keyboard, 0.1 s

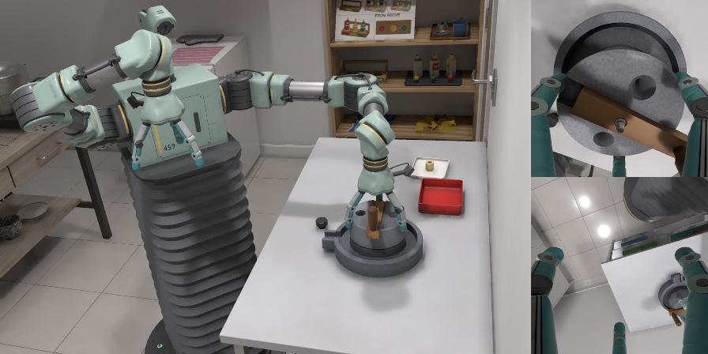R -276 560 1167, 0 100 0, 91 0 42, 142, tips 0 -82 147, 71 41 147, -71 41 147. L 191 845 1265, 0 100 0, 71 0 -71, 135, tips 0 77 147, 64 -37 147, -65 -38 146. Base. Camera 953, -6 48 88, 99 11 0

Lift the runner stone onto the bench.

R> d1 s1 L> d1 r14 x15
